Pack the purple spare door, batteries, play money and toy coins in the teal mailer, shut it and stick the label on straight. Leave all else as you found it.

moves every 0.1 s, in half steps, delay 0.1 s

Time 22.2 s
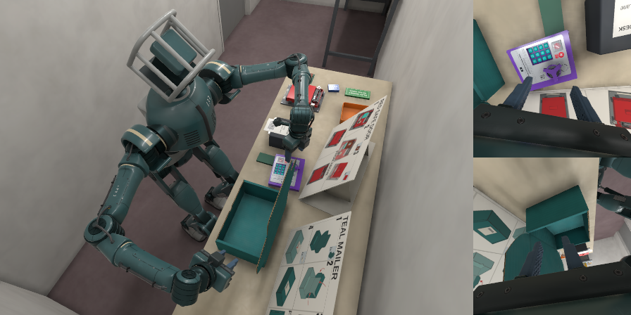C554 R483721317539574554419500559035e399692326 L544735419500600500574500568068e551686494

L500542500
L500562500500498500500e504522503
L500568500e504526503
L500564500e503524501
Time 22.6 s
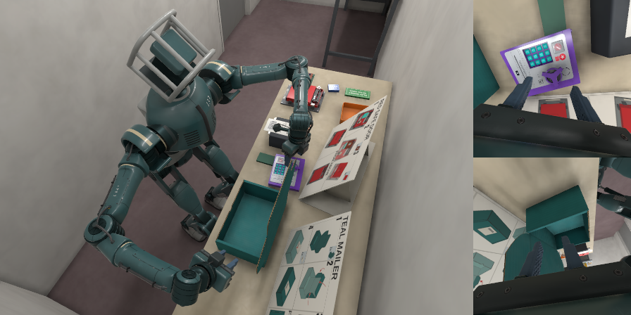C554 R483721317540574554419500559035e399692326 L544745419500600500573500568068e551691494

L500554500
L502540499
L500532500
L500518500
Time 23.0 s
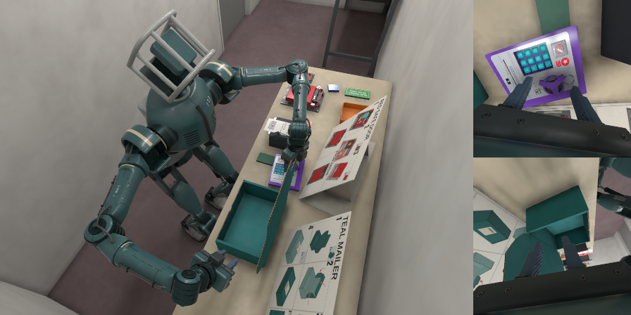C554 R483721317540574554419500559035e399693326 L544755419500600500573500568068e552695494

hold
L500500500
L500500500500500500460
L500500500500500500460
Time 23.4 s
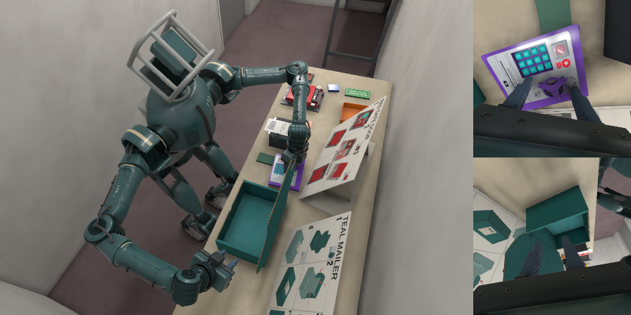C554 R483721317540574554419500559035e399693326 L544756419500600500573500568067e552695494

L500500500500500500460
L500500500500500500460
L500500500500500500490
L500500500500500500490
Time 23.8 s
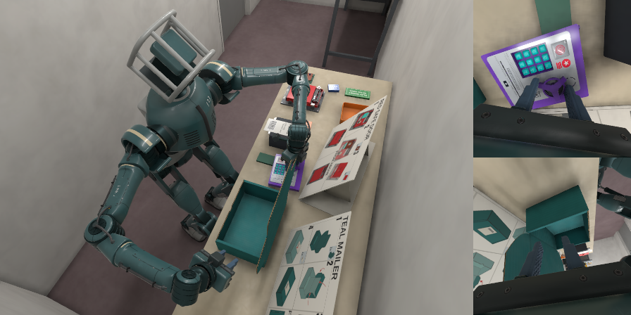C554 R483721317539574554419500559035e399693326 L544756419500600500573500568046e552695494

L500500500500500500490
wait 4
L498476501
L493448504
L475420508
L458408515
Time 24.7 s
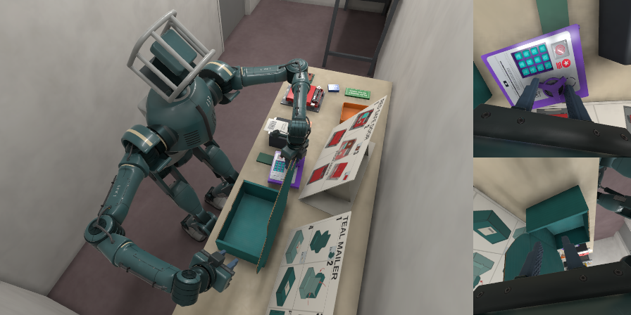C554 R483721317539574554419500559035e399693326 L543749420500600500573500568046e552693494

L446404512e492448502
L439410500
L441436463501502502500
L447464424501504502500
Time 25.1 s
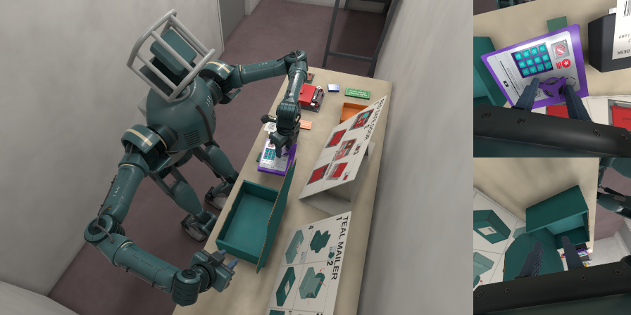C554 R483721318539574554419500559035e399692326 L530729419500600500573500568046e550682491

L457488399500506500500
L462498391
L464504390498504501500e465492397
L466504389498504501500
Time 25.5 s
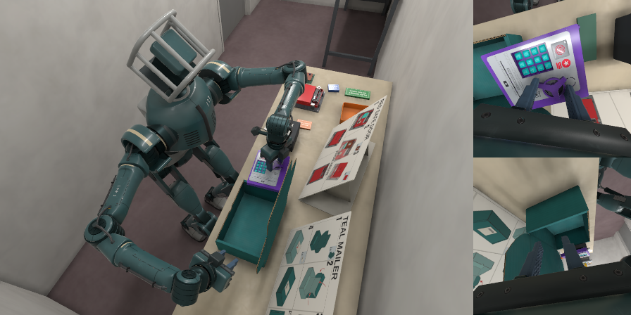C554 R483721317539574554419500559035e399692326 L522728400500600501575499566046e546680474

L467504391497506499500
L467504391497506499500
L467504396
L471504405500504500500
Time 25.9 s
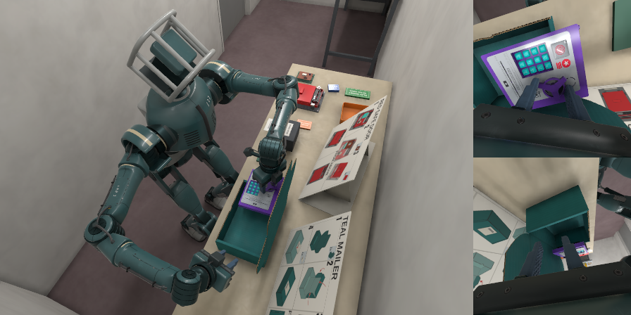C554 R483721317539574554419500559035e399692326 L514728375500600501578500563046e532681448

L479504428
L485502449497502499500
L495500473497502499500
L499500489
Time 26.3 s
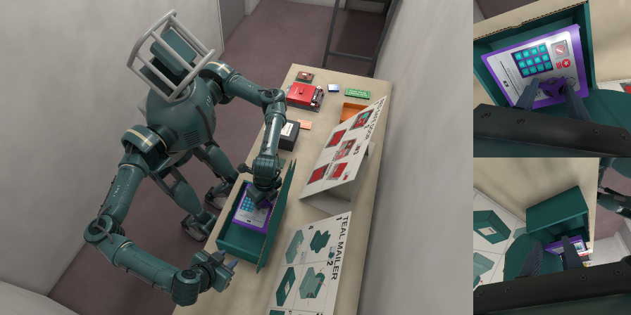C554 R483721317539574554419500559035e399692326 L510729364500600500579500562046e523682439

hold
hold
L500518500498500501500e506504504
L498540501496500502500e514516506
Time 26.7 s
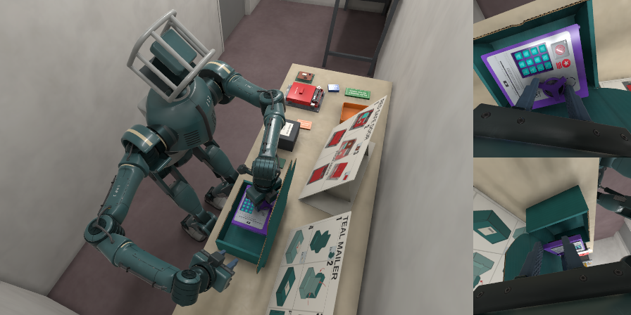C554 R483721317539574554419500559035e399692326 L511729364500600500579500561046e522683438

L499566503495500503500e524532512
L497578504495500503500e524540512
L497576504495502503500e521538510
L497566504495502503500e517530511
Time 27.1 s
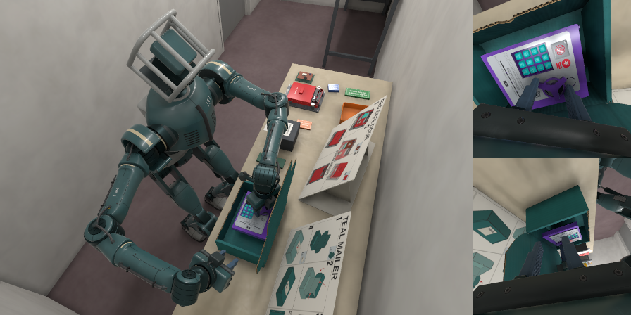C554 R483721317539574554419500559035e399692326 L510743364499600497579503561046e526688439

L498548501
L500538500
L500528500
L501526502500500500520
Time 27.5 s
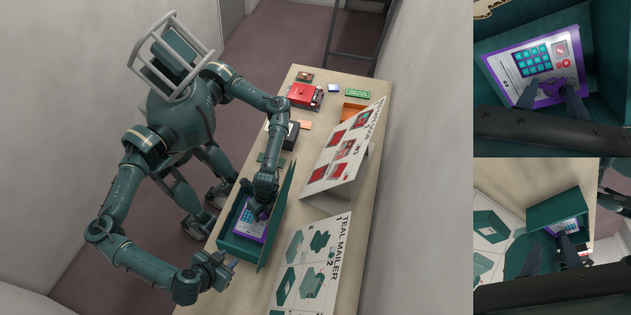C554 R483721317540574554419500559035e399693326 L510753364497600495579505560046e528693441

L500514500
L500504500
hold
hold
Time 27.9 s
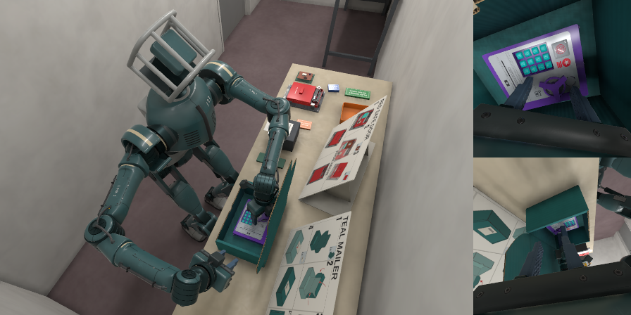C554 R483721317540574554419500559035e399693326 L510755364497600495579505560066e528695441

hold
L500476500
L500450500
L501418502
L502402508500498500506
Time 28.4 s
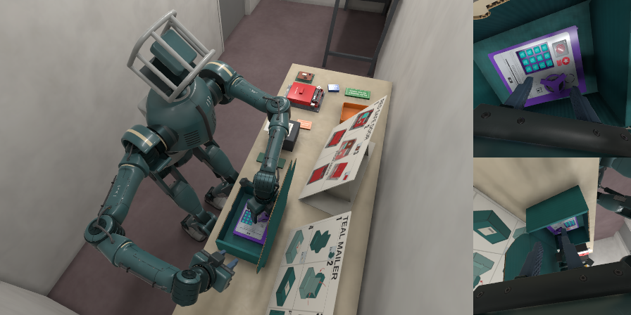C554 R483721317539574554419500559035e399693326 L510751364497600495579505560066e528693441

L512406532500496500500e516448528
L522424561500494500500e536450553
L533452586500490500500
L537476598503488501500
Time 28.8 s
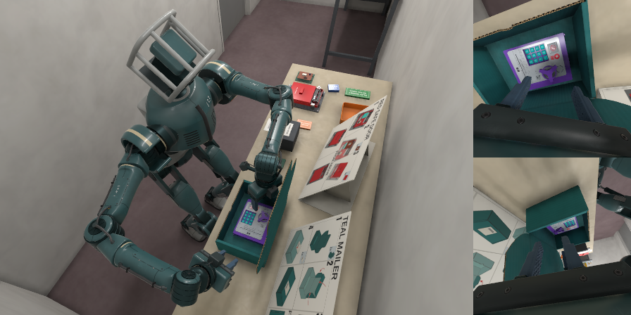C554 R483721317540574554419500559035e399692326 L512732371498600494578505562072e532683447

L539490606503488501500
L540494608503488501500
L540494608503486501500e541496602
L539494606503486501500e533496602
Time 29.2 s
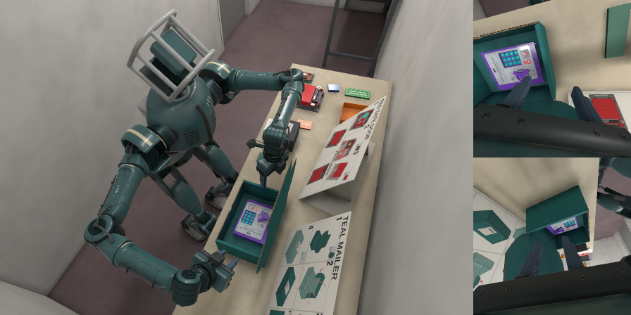C554 R483721317540574554419500559035e399692326 L520729392498600495572505569072e544681466

L541496605503486501500e525498606
L542498604503488501500
L547500604503488501500
L549500603503488501500
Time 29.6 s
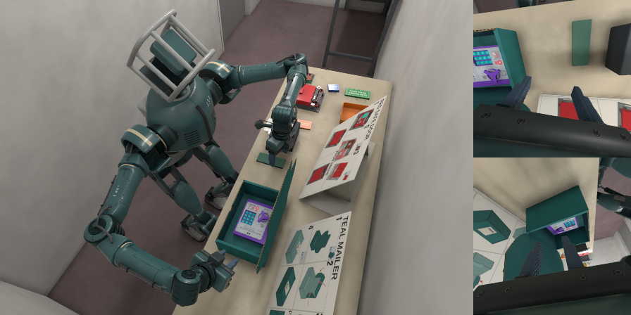C554 R483722317540574554419500559035e399692326 L528727413498600495565505576072e549681488

L554504600503486501500
L557508597503488501500
L558512596502488499500e482514597
L561512597502488499500
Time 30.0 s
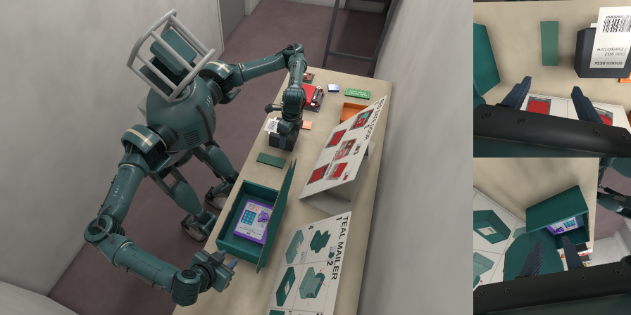C554 R483721317540574554419500559035e399692326 L539728434498600496558504581072e549685510

L563510596502488499500
L562512594503488501500
L561512592502486499500
L562512594502486499500
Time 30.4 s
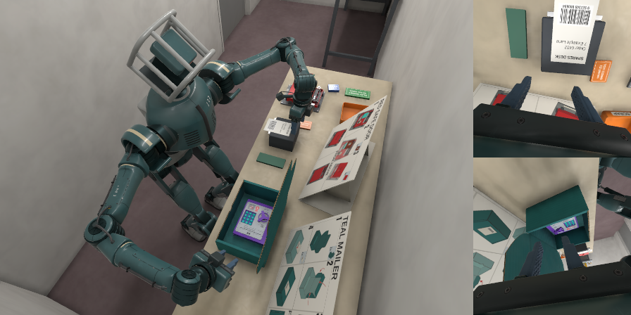C554 R483721317540574554419500559035e399692326 L552730454499600496551504586072e544690529

L562512594502488499500
L562512594502488499500
L561512592502488499500
L561510592502488499500
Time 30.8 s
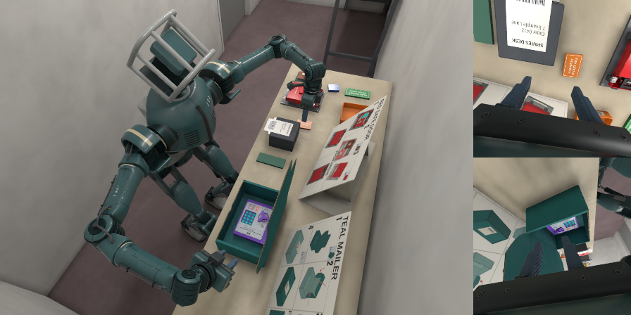C554 R483721317540574554419500559035e399692326 L565733473499600497543503590072e536694542

L562510594502488499500
L562512594502488499500
L562512594502486499500
L561512592502486499500
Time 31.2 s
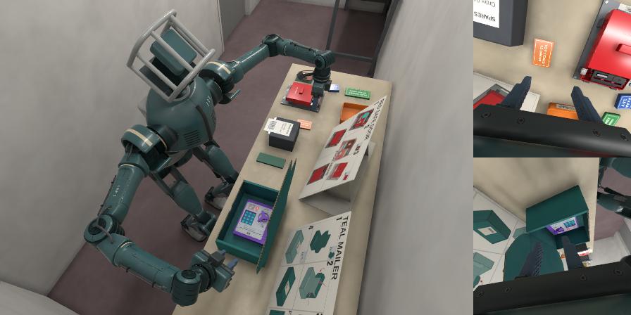C554 R483721317540574554419500559035e399692326 L578735493499600498535502594072e530697550

L562512594502488499500
L562512594502488499500
L562510594502488499500
L562512594502488499500
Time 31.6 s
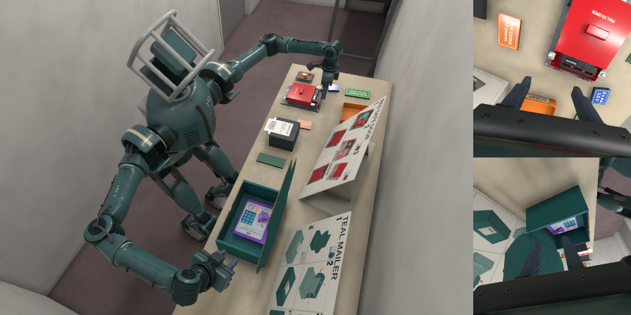C554 R483721317540574554419500559035e399692326 L590737512499600498526502596072e528698552

L561512592502488499500e516492483
L562512590502488499500e521490476
L560510586504488498500e527486466
L555510580504488498500
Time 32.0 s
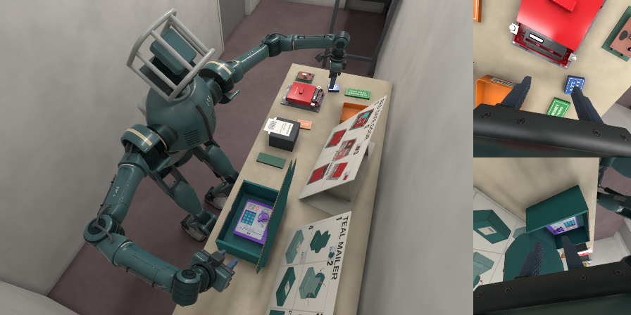C554 R483721318540574554419500559035e399692326 L603740531499600499518502598072e531697549

L543504561
L530504541501494497500
L517502520
hold
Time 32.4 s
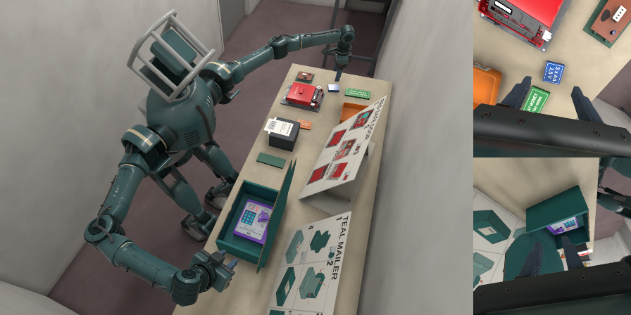C554 R483721317540574554419500559035e399692326 L612741545499600499512501599072e537695541

hold
hold
L502500499
L502504499
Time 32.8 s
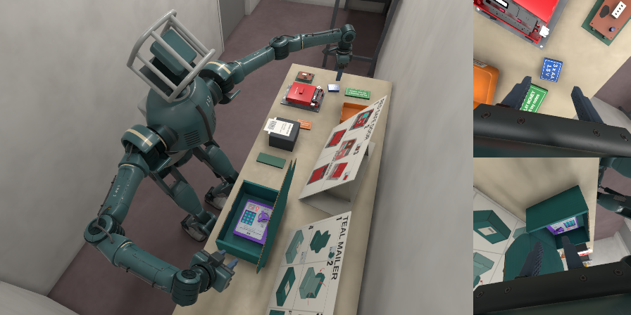C554 R483721317540574554419500559035e399692326 L612741546500600500511500599072e538695540

L499520498
L496540497500502500500
L496558497
L496568497
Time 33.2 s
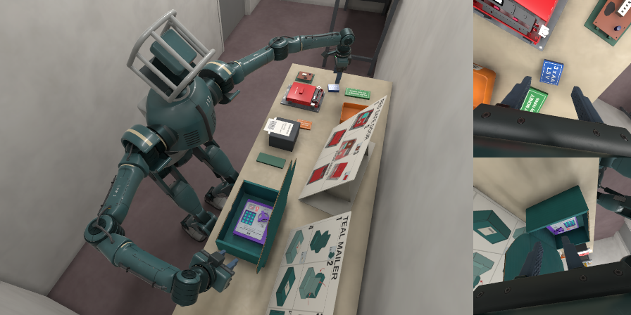C554 R483721317539574554419500559035e399692326 L612747545500600500512500599072e537697541

L497564499
L500552500
L499538498500502500500
L499530498
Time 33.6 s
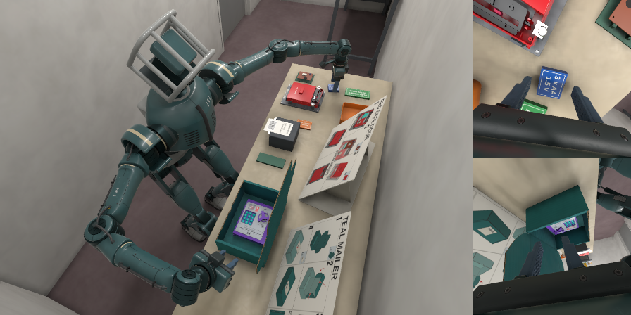C554 R483721317539574554419500559035e399692326 L612759545500600500512500599072e537700542

L500518500500500500500
hold
hold
L500500500500500500460
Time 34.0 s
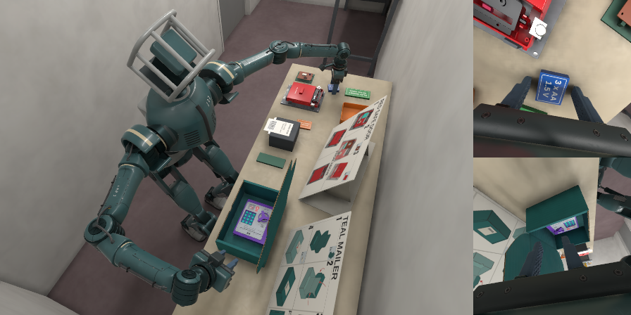C554 R483721317539574554419500559035e399692326 L612763545500600500512500599072e537702542

L500500500500500500460
L500500500500500500460
L500500500500500500460
L500500500500500500460
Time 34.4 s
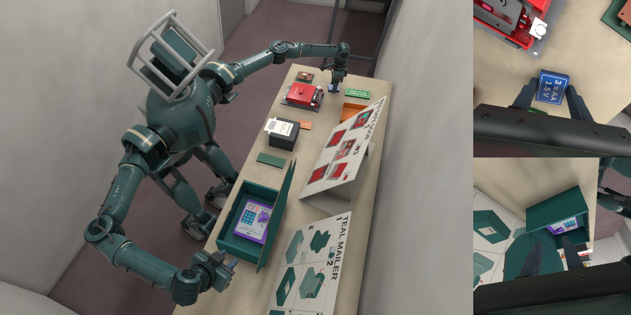C554 R483721317539574554419500559035e399692326 L612763545500600500512500599047e537702542

L500500500500500500490
L500500500500500500490
L500500500500500500490
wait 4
L500476500
L500448500
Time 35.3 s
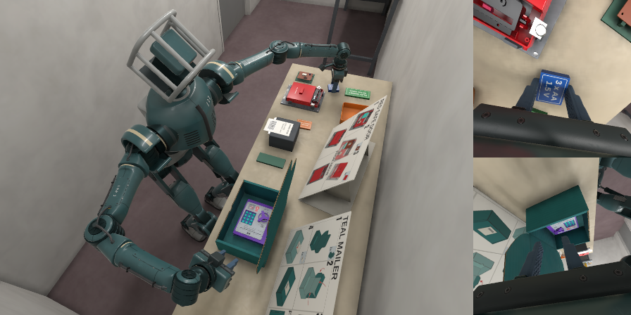C554 R483721317539574554419500559035e399692326 L612763545500600500512500599045e537702542

L500416500
L498398496
L491390487
L482396473500502500500e495468507
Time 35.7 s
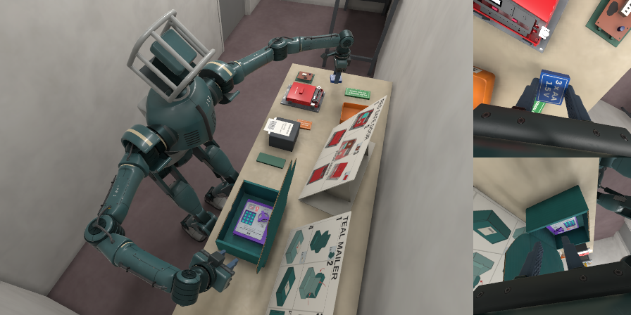C554 R483721317539574554419500559035e399692326 L612745545500600500512500599045e537698542

L465418450
L451442426499504503500
L442460413499504503500
L440466409496504502500
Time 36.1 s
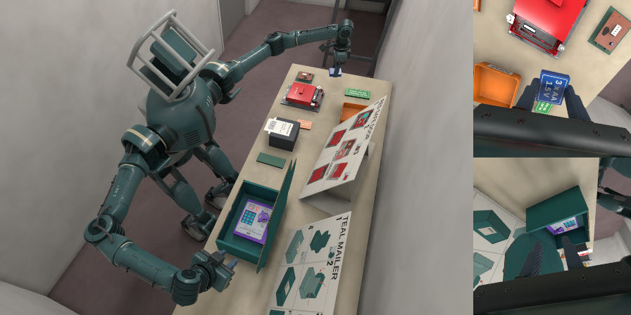C554 R483721317539574554419500559035e399692326 L604729533500600500514500599045e533694546

L439470408496504502500
L438470406496506502500
L437472404
L437472404499504503500
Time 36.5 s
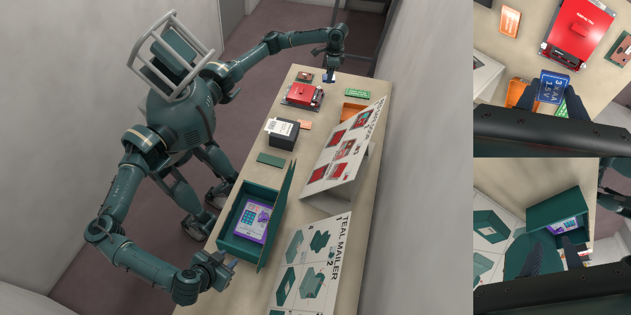C554 R483721317539574554419500559035e399692326 L591722514500600499517501598045e530695550

L437476404499504503500
L437482404496506502500e511486486
L436490402496506502500
L436498402
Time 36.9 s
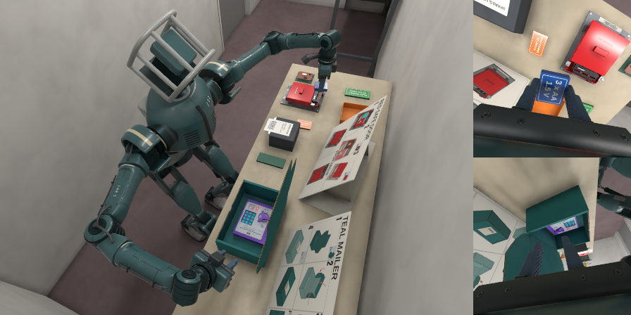C554 R483722317539574554419500559035e399692326 L578717495500600498521502598045e532693548

L437506400497504504500
L437512400497504504500
L435514401496506502500
L436516402e525480458
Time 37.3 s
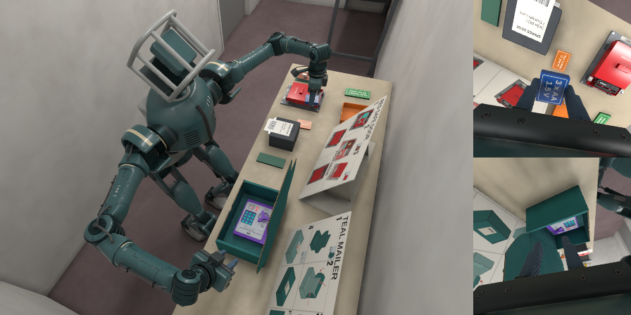C554 R483721317539574554419500559035e399692326 L565719475499600498523502597045e536691542

L437516404498504501500
L436516402499504503500
L434516402497506504500
L434516403496506502500
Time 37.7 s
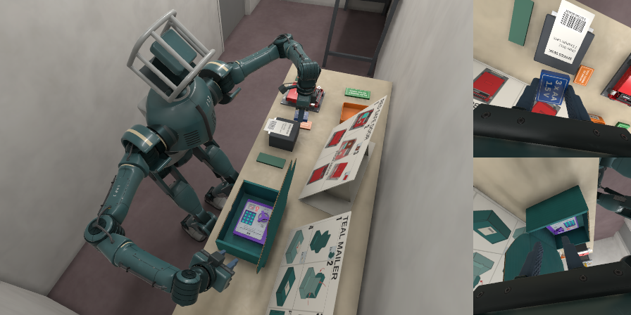C554 R483721317539574554419500559035e399692326 L552722455499600497526503597045e542687531

L437516404
L437516404498504501500e522480412
L437514404498504501500e518482408
L437514404498504501500e512484401
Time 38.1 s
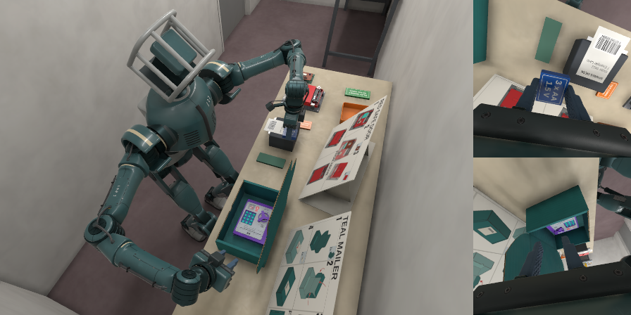C554 R483721317539574554419500559035e399692326 L539725436499600496529504596045e548684514

L437516404496504502500e506490398
L437516404498506501500e499488397
L437514404497506499500
L437514404497504499500
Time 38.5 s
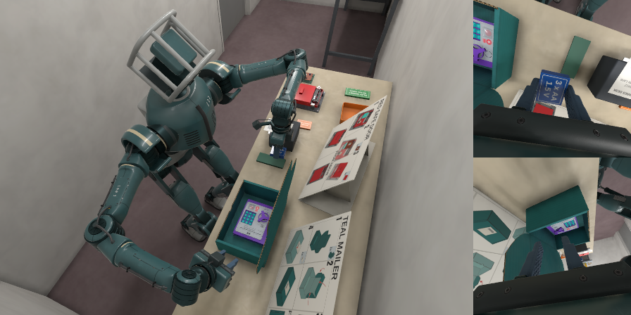C554 R483722317539574554419500559035e399693326 L526728416498600496533505594045e549681493

L437514404496504502500
L437516404496504502500
L438514406498504501500e463496402
L438514406498504501500
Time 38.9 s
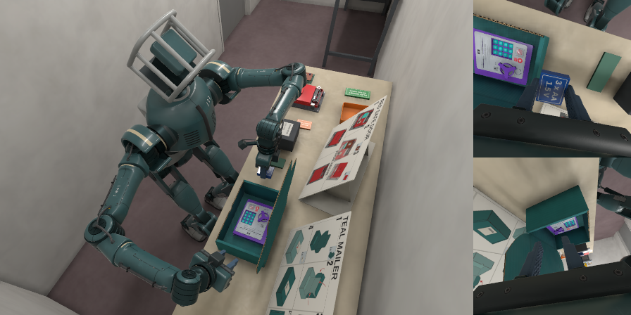C554 R483721317539574554419500559035e399692326 L513732396497600494535506593045e545681471

L440514409497504499500
L446514417497504499500
L458510436
L473506456498502501500
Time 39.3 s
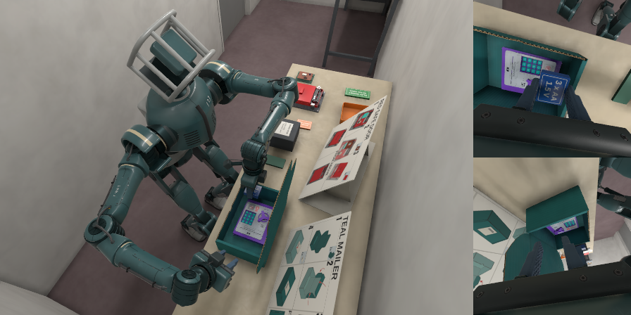C554 R483721317539574554419500559035e399692326 L500735379497600494538506592045e535681452

L486502478
hold
hold
hold
hold
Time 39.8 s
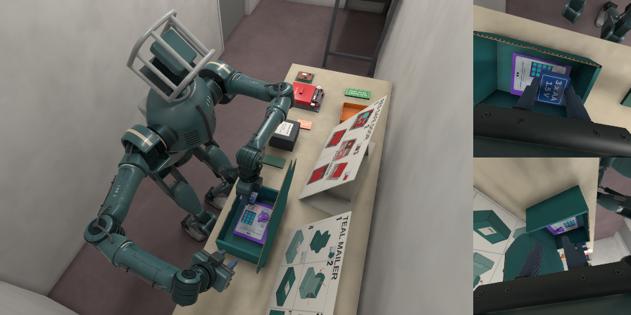C554 R483721317539574554419500559035e399692326 L498735375497600493538507592045e531682447

L500522500
L502546499
L500566500500502500500e505528497
L500568500e505530497
